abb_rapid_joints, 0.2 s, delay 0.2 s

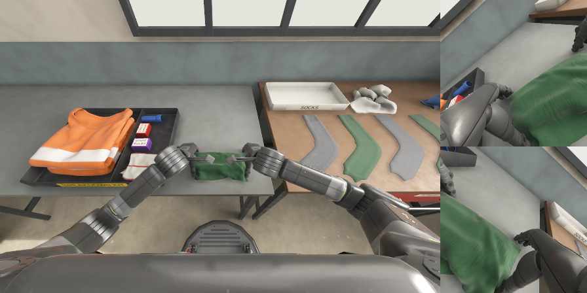R joints 38 38 -62 127 15 -89 70, 396 -110 14, 2 5 -100, 100 0 2, 96, tips 16 -12 123, 21 106 124, 4 107 125, -13 107 122, -28 104 102. L joints 21 27 -42 127 7 -92 51, 397 108 14, 2 -6 -100, -100 0 -2, 96, tips 15 12 123, 21 -106 124, 4 -107 125, -13 -107 121, -28 -104 103. Torso joints 282. Base. Head 0 52. Camera 89 0 562, 58 0 -82, 0 -100 0
T_ROB_R: MoveAbsJ [37.8,38.3,-62.4,126.7,14.6,-88.6,69.8], vmax, fine, tool0;
T_ROB_R: g_MoveTo 96.0;
T_ROB_R: Set_thumb [15.6,-12.3,123.0];
T_ROB_R: Set_index [20.9,105.6,124.2];
T_ROB_R: Set_middle [3.7,106.9,125.3];
T_ROB_R: Set_ring [-12.8,106.7,121.7];
T_ROB_R: Set_little [-28.1,104.4,102.2];
T_ROB_L: MoveAbsJ [20.8,27.2,-42.1,126.5,6.8,-91.7,51.1], vmax, fine, tool0;
T_ROB_L: g_MoveTo 96.0;
T_ROB_L: Set_thumb [14.9,12.1,123.0];
T_ROB_L: Set_index [21.0,-105.7,124.2];
T_ROB_L: Set_middle [3.7,-106.6,125.2];
T_ROB_L: Set_ring [-12.5,-107.3,121.2];
T_ROB_L: Set_little [-28.0,-103.7,102.6];
Set_torso [282.4];
Set_base [0.0,0.0,0.0];
Set_head [0.1,52.0];

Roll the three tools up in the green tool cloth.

T_ROB_R: MoveAbsJ [37.7,38.4,-62.3,126.6,14.7,-88.5,69.8], vmax, fine, tool0;
T_ROB_R: g_MoveTo 84.4;
T_ROB_R: Set_thumb [14.9,-1.8,124.2];
T_ROB_R: Set_index [20.9,95.3,125.4];
T_ROB_R: Set_middle [3.7,95.7,125.2];
T_ROB_R: Set_ring [-12.8,95.6,121.7];
T_ROB_R: Set_little [-28.1,96.0,106.9];
T_ROB_L: MoveAbsJ [20.9,27.2,-42.0,126.3,7.1,-91.7,51.0], vmax, fine, tool0;
T_ROB_L: g_MoveTo 82.1;
T_ROB_L: Set_thumb [14.9,1.8,124.1];
T_ROB_L: Set_index [21.0,-91.0,125.0];
T_ROB_L: Set_middle [3.8,-95.0,125.0];
T_ROB_L: Set_ring [-12.5,-94.5,121.2];
T_ROB_L: Set_little [-28.0,-95.4,107.3];
